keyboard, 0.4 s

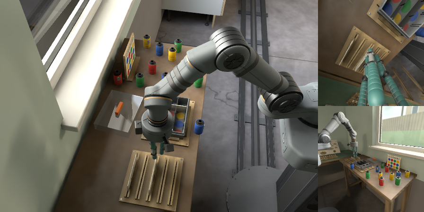R 5 957 573, -1 100 1, 39 0 92, 21. Base. Camera 1046, 1 77 63, 100 -1 0

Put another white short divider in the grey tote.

> a14 f23 s57 e15
